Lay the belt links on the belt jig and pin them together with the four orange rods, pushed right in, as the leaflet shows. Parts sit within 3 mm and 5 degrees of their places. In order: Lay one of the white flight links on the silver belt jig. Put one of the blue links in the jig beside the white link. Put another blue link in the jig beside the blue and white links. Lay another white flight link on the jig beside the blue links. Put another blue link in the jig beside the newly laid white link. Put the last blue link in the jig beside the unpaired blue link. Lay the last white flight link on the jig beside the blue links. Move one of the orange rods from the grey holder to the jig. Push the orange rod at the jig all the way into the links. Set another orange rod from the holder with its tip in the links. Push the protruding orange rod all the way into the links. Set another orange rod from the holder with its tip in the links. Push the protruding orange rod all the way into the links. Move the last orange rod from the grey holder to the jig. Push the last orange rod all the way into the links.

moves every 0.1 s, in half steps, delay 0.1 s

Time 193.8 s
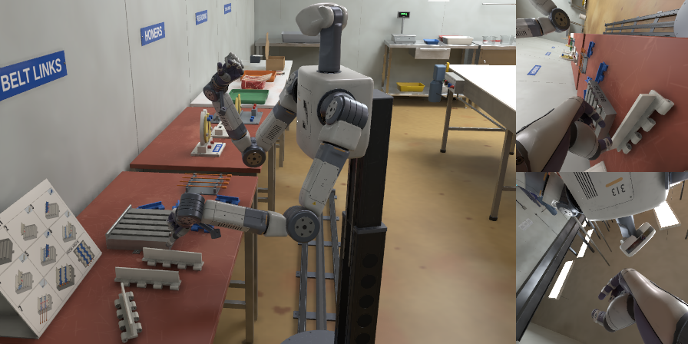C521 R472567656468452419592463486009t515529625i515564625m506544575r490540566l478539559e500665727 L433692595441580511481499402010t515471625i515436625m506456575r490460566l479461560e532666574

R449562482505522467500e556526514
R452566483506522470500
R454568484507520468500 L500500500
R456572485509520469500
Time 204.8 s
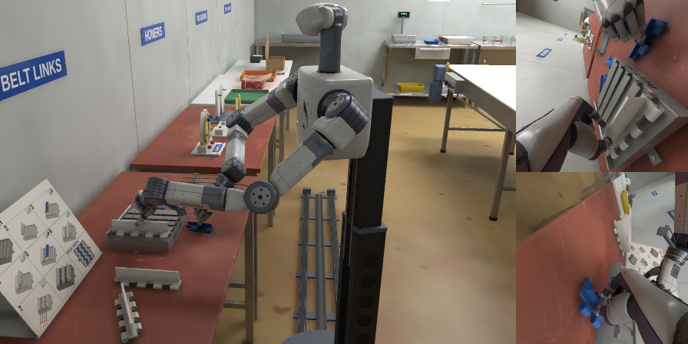C521 R449705654447583515473500404000t515539624i516555626m506544570r490540562l479539556e483640750 L402685625443581512491508401010t515471624i515435625m507457574r490460566l479461559e504648581

Rm500500497r500501497l500500498 L507490472i500501500
L517508448499500502500
R501498498i501492497m500500497l500501498 L524516425496502503500
R501482498 L531520406
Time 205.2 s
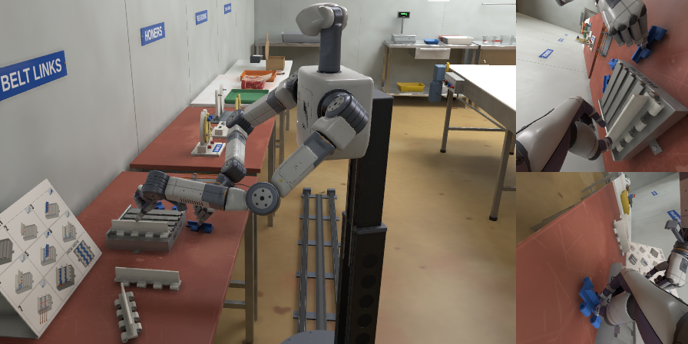C521 R449705654447583515473500404000t515539624i516555626m506544567r490541559l479540554e483640750 L404682619442581511491508401010t515471624i515435625m507457574r490460566l479461559e506649577

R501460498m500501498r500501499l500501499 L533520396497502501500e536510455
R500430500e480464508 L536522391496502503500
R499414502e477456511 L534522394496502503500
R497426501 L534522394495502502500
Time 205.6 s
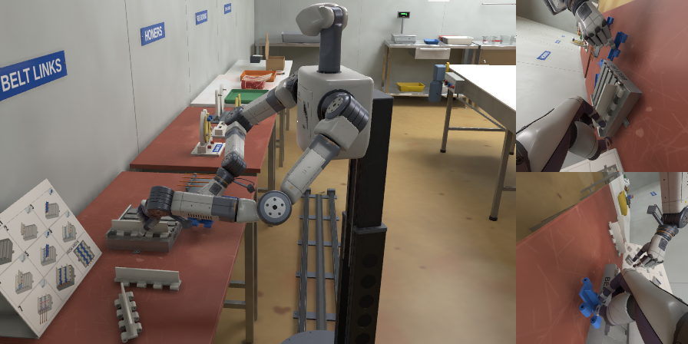C521 R449697654447583515473500404000t515539624i516555626m506545565r490542558l479541552e481636751 L410687598441580510489505401010t515471624i515436625m507457574r490460566l479461559e513651567

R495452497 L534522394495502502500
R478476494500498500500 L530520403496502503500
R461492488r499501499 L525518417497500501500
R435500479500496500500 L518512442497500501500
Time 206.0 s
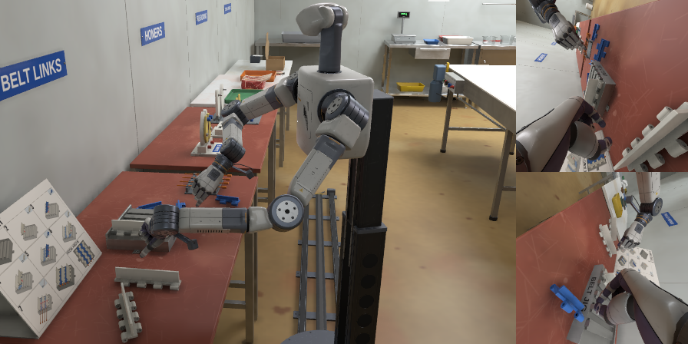C521 R447685653447583514474500403000t515541624i517553625m506545564r490542558l478541552e478630752 L417691575440579509488502401010t515471624i515436625m507457574r490460566l479461559e520650557

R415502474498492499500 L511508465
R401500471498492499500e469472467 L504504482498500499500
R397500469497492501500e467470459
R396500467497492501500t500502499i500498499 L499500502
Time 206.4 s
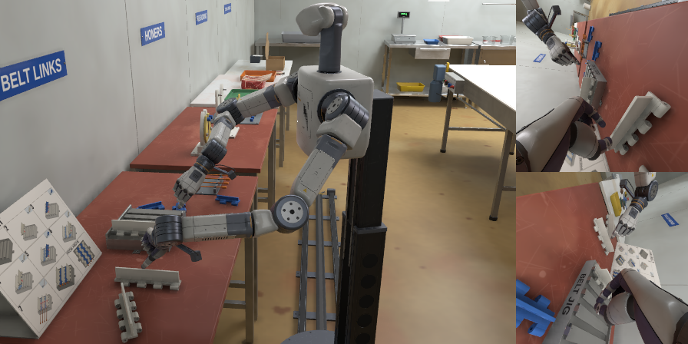C521 R427685648446584511479499402000t515541624i517553625m506545564r490542557l478541552e470625744 L420693566439579508488500401010t515471624i515436625m507457574r490460566l479461559e521649554

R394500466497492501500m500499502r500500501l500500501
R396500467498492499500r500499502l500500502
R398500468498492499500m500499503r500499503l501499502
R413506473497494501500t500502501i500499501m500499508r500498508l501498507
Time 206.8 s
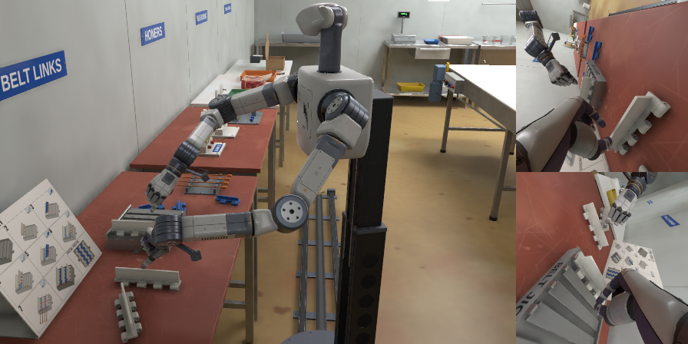C521 R405686641446584507484498401000t515541623i517553625m506544566r490542559l478541553e463618731 L420693566439579507488500401010t515471624i515436625m507457574r490460566l479461559e521649554

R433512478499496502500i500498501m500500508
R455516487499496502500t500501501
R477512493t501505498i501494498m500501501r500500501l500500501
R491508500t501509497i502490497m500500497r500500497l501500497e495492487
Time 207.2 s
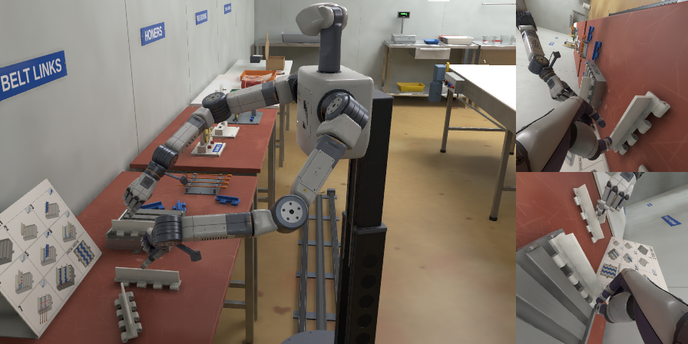C521 R392688637445584504488497401000t515541625i516553626m506544574r490540566l479539560e461616722 L420693566440579507488500401010t515471624i515436625m507457574r490460566l479461559e521649554

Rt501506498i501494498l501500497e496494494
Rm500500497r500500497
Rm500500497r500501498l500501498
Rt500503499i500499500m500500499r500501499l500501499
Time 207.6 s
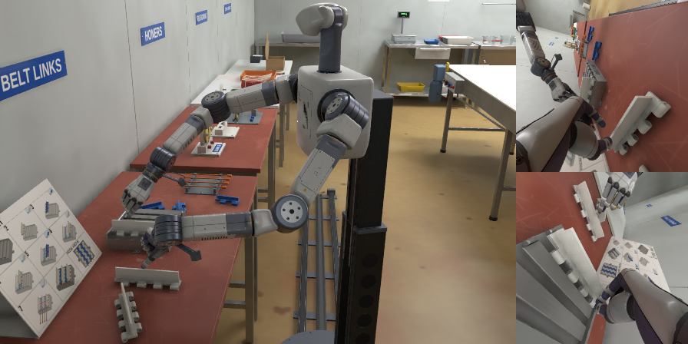C521 R391689637445583504488497401000t515540625i517551625m506544571r490540563l479539557e461615721 L420693566439579507488500401010t515471624i515436625m507457574r490460566l479461559e521649554

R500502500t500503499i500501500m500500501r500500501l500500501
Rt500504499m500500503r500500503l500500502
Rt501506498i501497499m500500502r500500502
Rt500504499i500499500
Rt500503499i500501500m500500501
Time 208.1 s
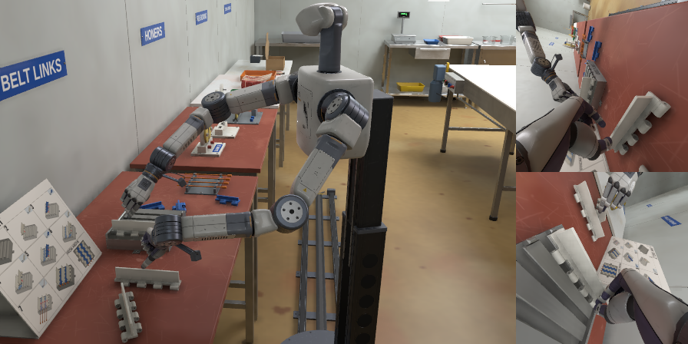C521 R391689637445583504488497401000t515540625i517551625m506544572r490541564l478540558e461615721 L420693566439579507488500401010t515471624i515436625m507457574r490460566l479461559e521649554

Rt500504499i500500499r500500501l501500501
Rt501506498i501497499m499500500r500500499l501500500
Rt500503499i500501500m500500499r500500499
Rm500500501r500499500
Rr500500501l500500501
hold
Rr500500501
hold
hold
hold
hold
hold
hold
hold
hold
Rt500503499
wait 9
Ri500502500
Rt500498499i499506501
Rt500492499i498515502m500500501r500500501
Rt500489499i498516500
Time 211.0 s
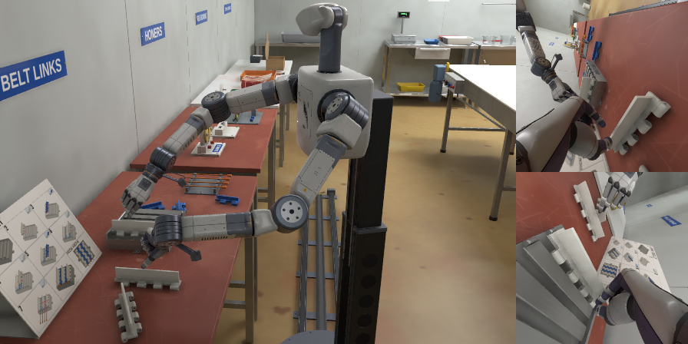C521 R391689637445583504488497401000t514538624i517551625m506544573r490540565l479540559e461615721 L420693566439579507488500401010t515471624i515436625m507457574r490460566l479461559e521649554

hold
hold
Rt501499500
hold
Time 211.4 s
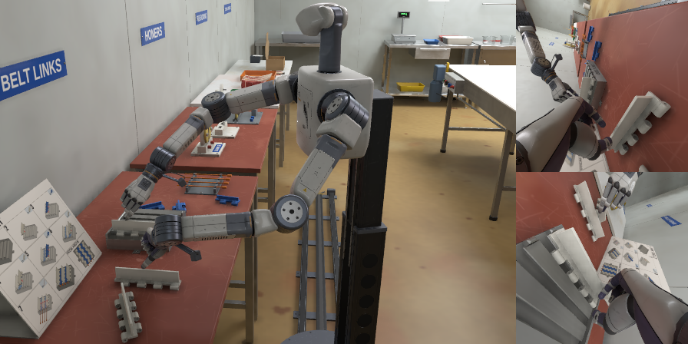C521 R391689637445583504488497401012t514528624i515566625m506544574r490540566l479540559e461615721 L420693566439579507488500401010t515471624i515436625m507457574r490460566l479461559e521649554

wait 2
R510486503
R522476506
R539480515
R557494524501500498500
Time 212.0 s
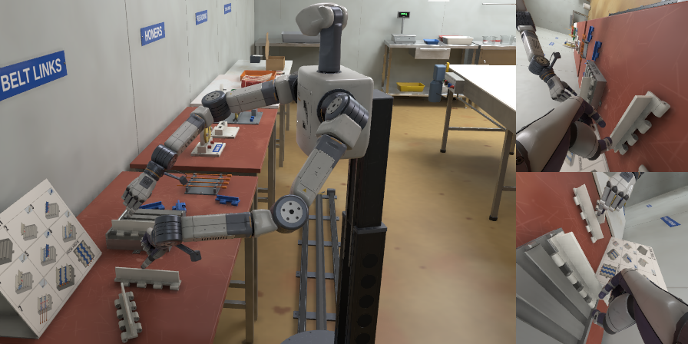C521 R394686637445583504488497401012t515528624i515566625m506544574r490540566l479540559e462615726 L420693566439579508488500401010t515471624i515436625m507457574r490460566l479461559e521649554

R576506531
R588514534
R591520536502498501500
R592520534
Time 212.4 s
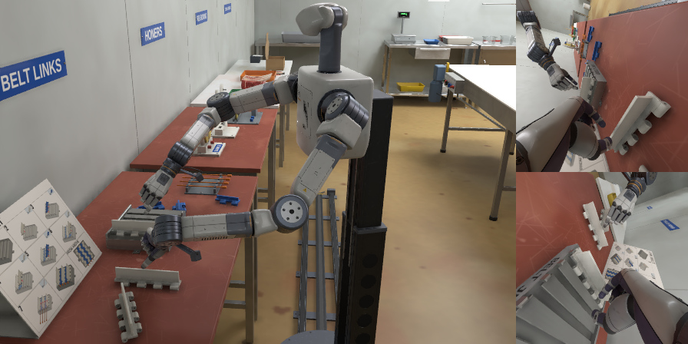C521 R411687644445584504488497401012t515528624i515566625m506544574r490540566l479540559e468622740 L420693566439579508488500401010t515471624i515436625m507457574r490460566l479461559e521649554

R592520534503500499500
R594522535e535524551
R592522534e535522546
R592522534t500501500
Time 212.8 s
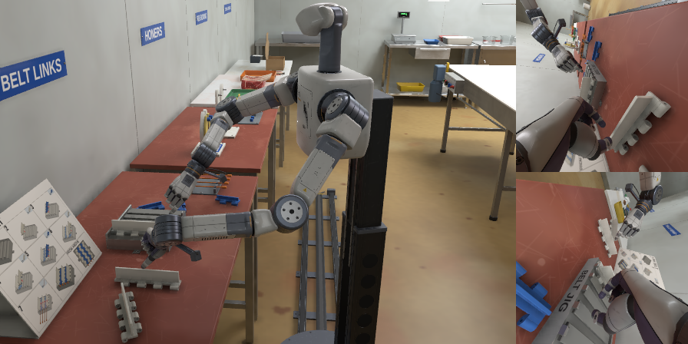C521 R431691651445584505489499401012t515528624i515566625m506544574r490540566l479540559e475627751 L420693566439579508488500401010t515471624i515436625m507457574r490460566l479461559e521649554

R582518532503498499500
R565514526
R545510518
R529508510
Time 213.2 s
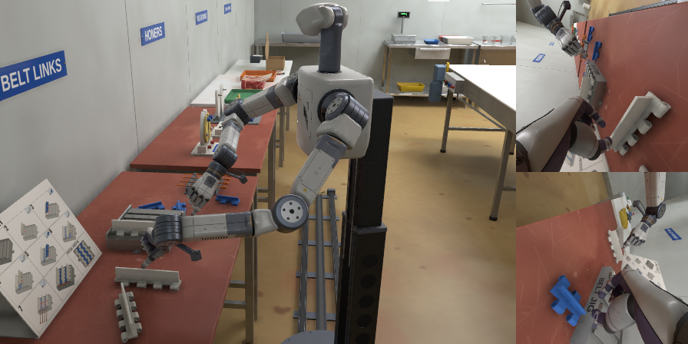C521 R447695657445584506490500401011t515529624i515566625m506544574r490540566l479540559e482631758 L420693566439579508488500401010t515471624i515436625m507457574r490460566l479461559e521649554

R511504505
hold
hold
hold
R501506498
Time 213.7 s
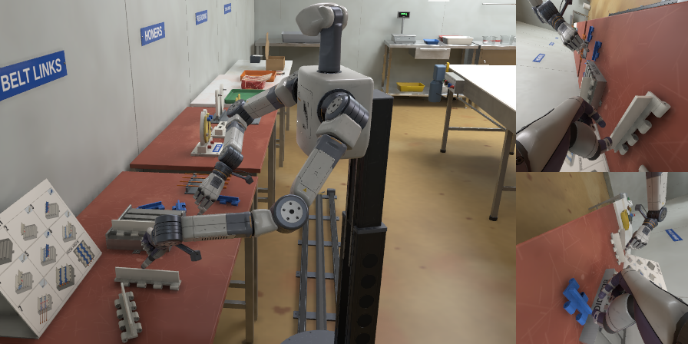C521 R450696658446584506489500401011t515529624i515566625m506544574r490540566l479540559e483632758 L420693566439579507488500401010t515471624i515436625m507457574r490460566l479461559e521649554

R500516500
R500532500
R500544500
R500538500
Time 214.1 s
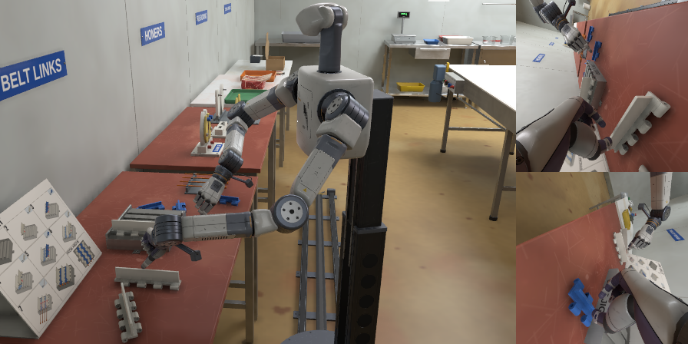C521 R450700658446584506489500401011t515529624i515566625m506544574r490540566l479540559e484634758 L420693566439579507488500401010t515471624i515436625m507457574r490460566l479461559e521649554

R499526502
R500512500
hold
hold
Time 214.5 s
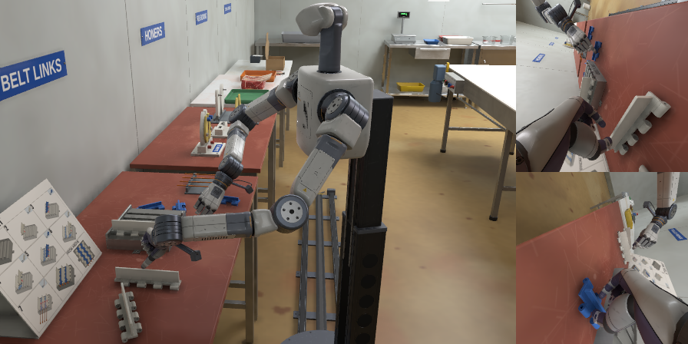C521 R450705658446584506489500401011t515529624i515566625m506544574r490540566l479540559e485637757 L420693566439579507488500401010t515471624i515436625m507457574r490460566l479461559e521649554

Rt500503501i500497501
hold
Rt500503500i500496500
Rt500505500i501493500
Rt500505500i501493500
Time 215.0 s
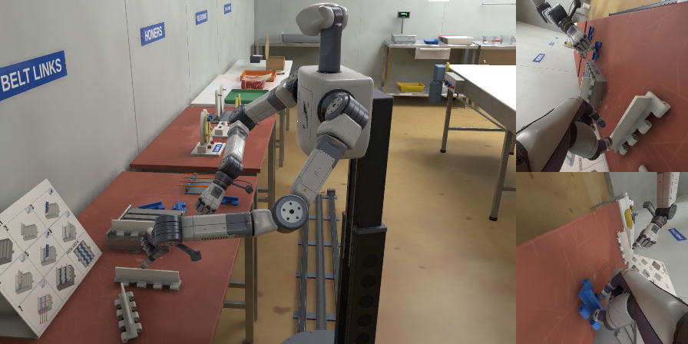C521 R450705658446584506489500401006t515532624i515563626m506544574r490540566l479540559e485637757 L420693566439579507488500401010t515471624i515436625m507457574r490460566l479461559e521649554

hold
Rt500499500i501493499
Rt500503499
Rt500507498i501492497m500500497r500500498l500500499
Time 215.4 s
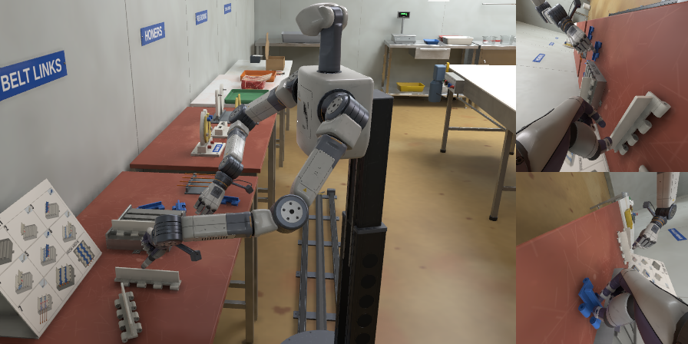C521 R450705658446584506489500401000t515535625i517555626m506544574r490540566l479540559e485637757 L420693566439579507488500401010t515471624i515436625m507457574r490460566l479461559e521649554

Rt500506498i500496498r500500497l500500497
Rt500505499i500496499m500500497
Rm500500497r500500497
R500498500m500500497r500501498l500500498
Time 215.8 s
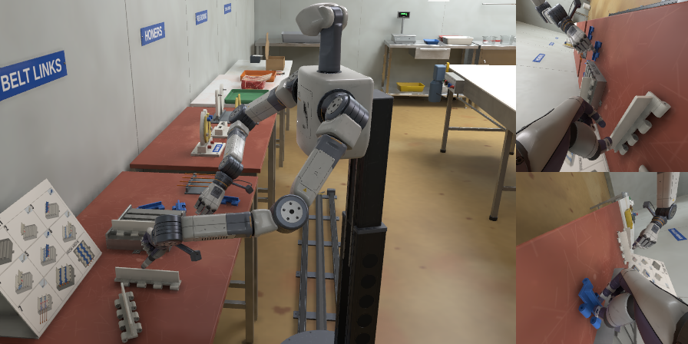C521 R450705658446584506489500401000t515537624i516554626m506544571r490540563l478540557e485637757 L420693566439579507488500401010t515471624i515436625m507457574r490460566l479461559e521649554

R500484500i501495498r500501498
R500464500e488478505
R500436500e482464509
R498416499e479456510
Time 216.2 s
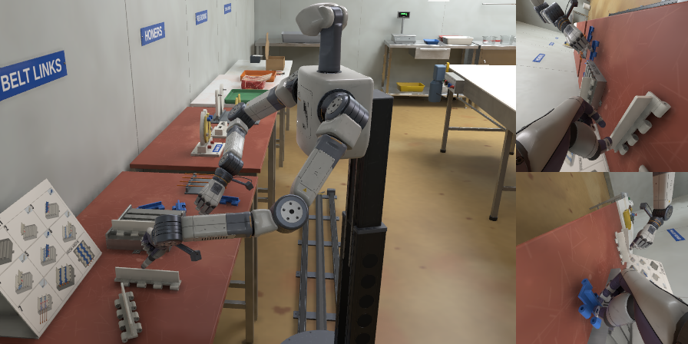C521 R450697658445584506489500401000t515537624i516554625m506544569r490541561l478540555e483632758 L420693566439579507488500401010t515471624i515436625m507457574r490460566l479461559e521649554

R491426496
R479446492
R460472487
R438490476
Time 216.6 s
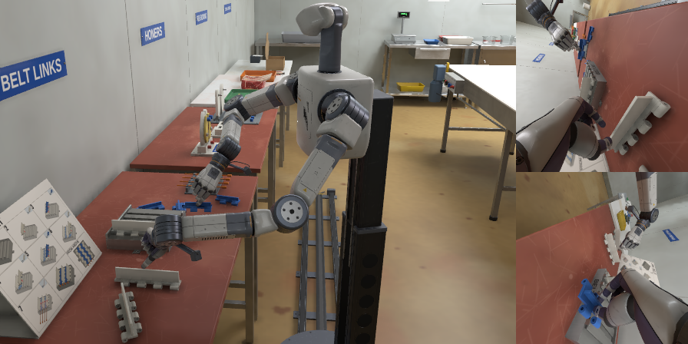C521 R445686656446584506489500401000t515537624i516554625m506544569r490541561l478540555e479626758 L420693566439579507488500401010t515471624i515436625m507457574r490460566l479461559e521649554

R419500469498502499500
R407500463
R402500463497500501500e463482448
R402498463e463478444
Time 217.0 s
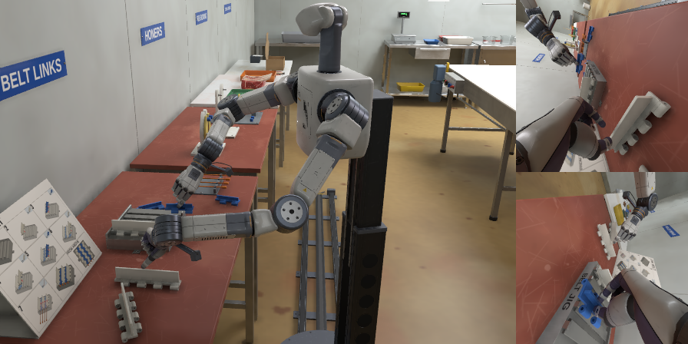C521 R426686649446584505489499401000t515537624i516554625m506544569r490541561l478540555e472623748 L420693566440579507488500401010t515471624i515436625m507457574r490460566l479461559e521649554

R402498463t501505498m500500499r500501499e465478440
R404500464498502499500t501506498i501495498l501501499e467480435
R404500464t501507498i501493498m500500498r500501498e469478431
R410502465t501507498m500500498l500501498e475478429
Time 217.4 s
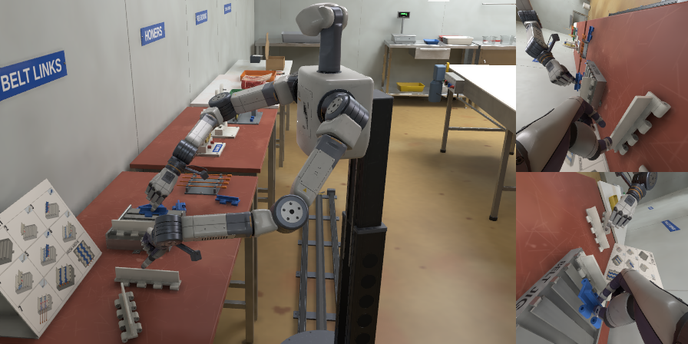C521 R405686642446584505488498401000t515537624i517554625m506544568r490542560l479540554e464618735 L420693566439579507488500401010t515471624i515436625m507457574r490460566l479461559e521649554

R423506471497500501500m500501498r500500498e479482434
R440512477m500501498
R462516486
R481514493
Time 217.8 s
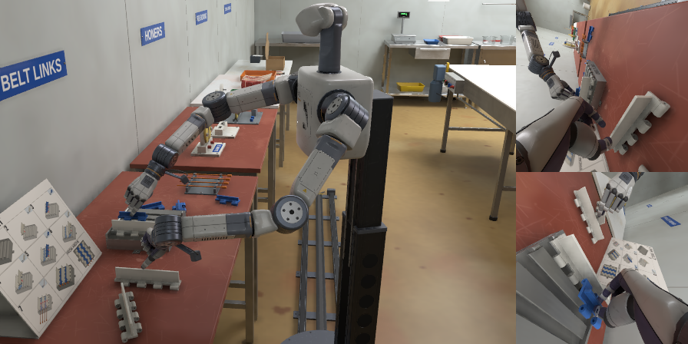C521 R392688637446584504488497401000t515537624i516554626m506545565r490542558l478541553e461615722 L420693566440579507488500401010t515471624i515436625m507457574r490460566l479461559e521649554

R494508499t501506499i501494498
Rt501504499i501496498m500499501
R500500500m500499502r500500501l501500501
hold
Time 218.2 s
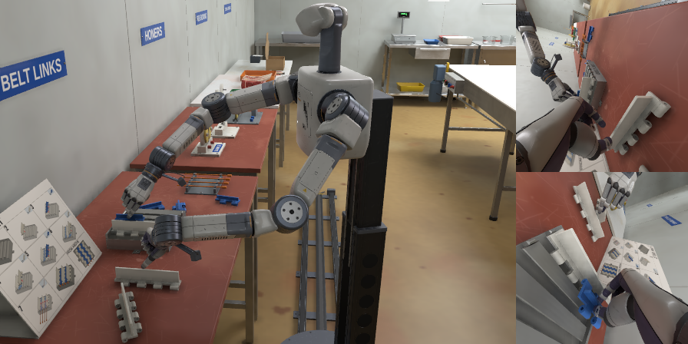C521 R391689637446584504488497401000t515537624i517554625m506544566r490542558l478541553e461616721 L420693566439579507488500401010t515471624i515436625m507457574r490460566l479461559e521649554

Rr500500502l501499502
hold
R500504500499504502500
R500510500498506504500
R500514500
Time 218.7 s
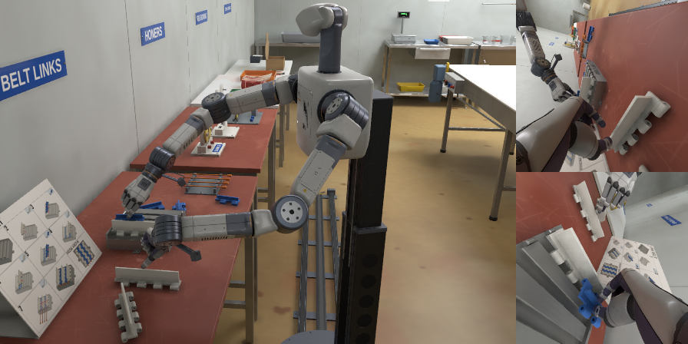C521 R391689637445584505486496401000t515537624i517554625m506544567r490542560l479540555e461618721 L420693566439579507488500401010t515471624i515436625m507457574r490460566l479461559e521649554

R500512500499504502500
R501512498
R500512500
hold
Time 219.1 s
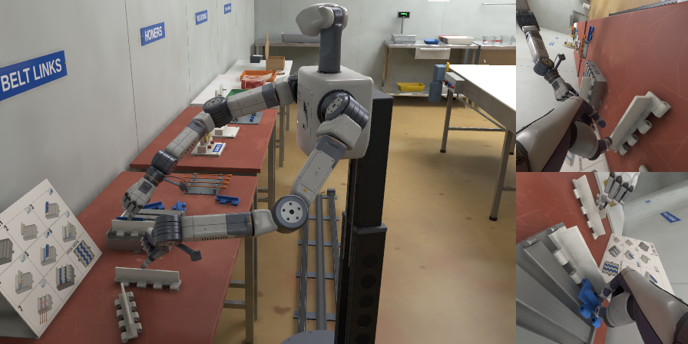C521 R391692637445583505484496401000t515537624i517554625m506544567r490542560l479540555e462620721 L420693566439579507488500401010t515471624i515436625m507457574r490460566l479461559e521649554

hold
hold
R500504500
R500510500503500499500
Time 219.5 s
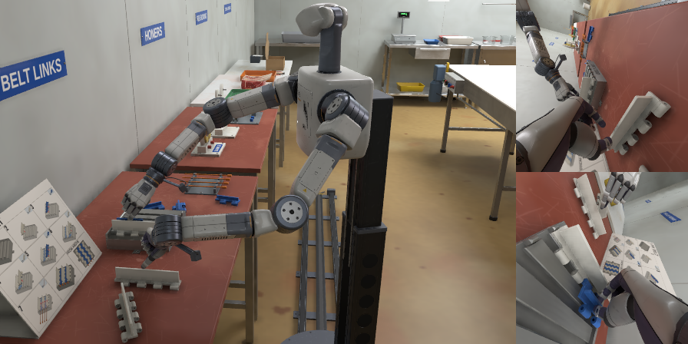C521 R391693637445583505484496401000t515537624i517554625m506544567r490542560l479540555e462621720 L420693566439579507488500401010t515471624i515436625m507457574r490460566l479461559e521649554

R500514500
R500512500501498498500t500503499i500497499m500500501
Rt500501500i500499500
Rt500499500i500501500m500500499
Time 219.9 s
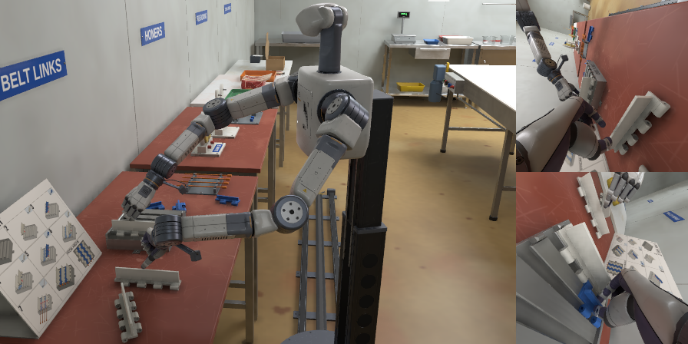C521 R391695637445584506485497401000t515537624i517554625m506544567r490542560l479540555e462621719 L420693566439579507488500401010t515471624i515436625m507457574r490460566l479461559e521649554

Rt500497500i500503500m500500499
Rt500495500i499505500
Rt500495500i499507500m500500502r500500502l500500502
Rt500497500i499505500m500501504l500500503
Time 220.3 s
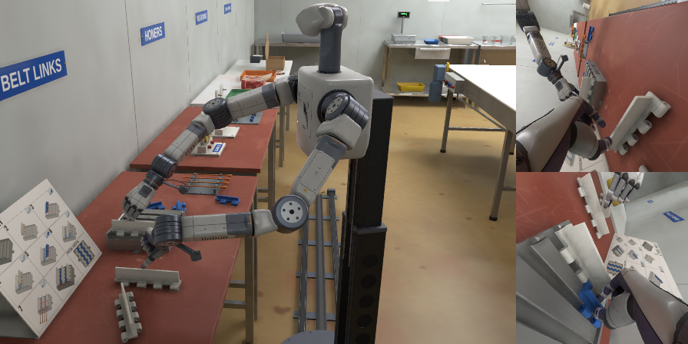C521 R391695637445584506485497401004t515532624i516559625m506544567r490542561l479540555e462621719 L420693566439579507488500401010t515471624i515436625m507457574r490460566l479461559e521649554

hold
Ri499502500m500500502r500500502
Rm500500502l500500502
Rm500500502r499500502
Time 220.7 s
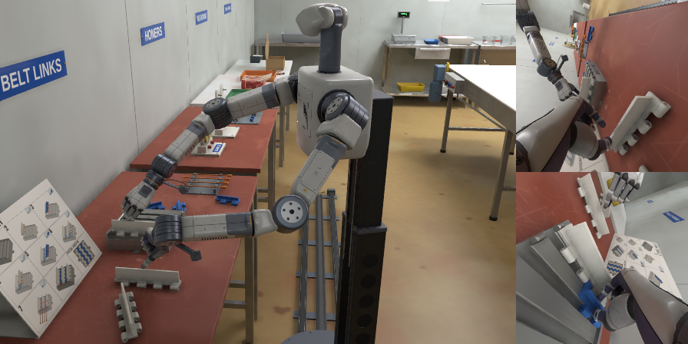C521 R391695637445584506485497401007t515531624i515562625m506544571r490542563l479540558e462621719 L420693566439579507488500401010t515471624i515436625m507457574r490460566l479461559e521649554

Rm500500502
R499498502t500498500i500502500r500499501l500499501
R501486503m500499501r500499501
R501472507500498500500m500499501
R501472521502494501500m500499501r500499501
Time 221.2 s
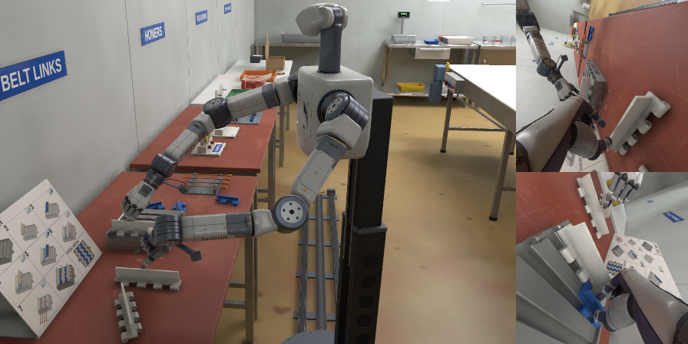C521 R391694637445584506485497401009t515530624i515563625m506544573r490541565l478539560e462620720 L420693566439579507488500401010t515471624i515436625m507457574r490460566l479461559e521649554

R501482538502488501500
R505496554500482500500
R502504563499478502500e506480552
R504508569501476503500e517512560
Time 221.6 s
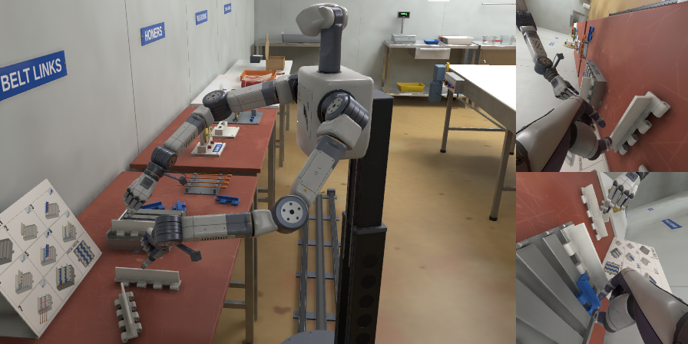C521 R392690646444583501495497400009t515529624i515564625m507543574r490540566l478539560e462613730 L420693566439579508488500401010t515471624i515436625m507457574r490460566l479461559e521649554

R505510572501474503500e532546567
R506508574501472503500e543566566
R507510586501470503500e548564561
R505510598500466504500e544548555
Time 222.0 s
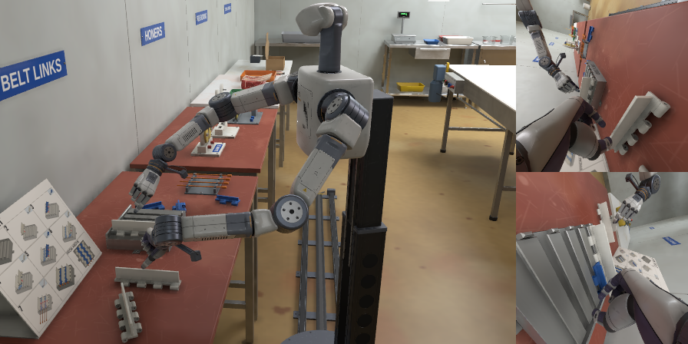C521 R393692658444582492511498401009t515529624i515564625m507543574r490540566l478539560e468621740 L420693566439579508488500401010t515471624i515436625m507457574r490460566l479461559e521649554

R505512603500462504500e536530545
R505512603500462504500e526518533
R503510597500464504500e518510522
R503510584500470504500e509504513
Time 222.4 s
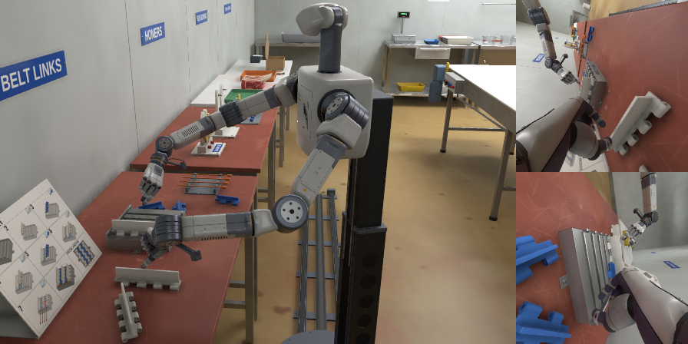C521 R395694682446580475540499408009t515529624i515564625m507543574r490540566l478539560e477629751 L420693566439579508488500401010t515471624i515436625m507457574r490460566l479461559e521649554

R504508564501476503500
R501506543501484503500
R500504522502492501500
hold
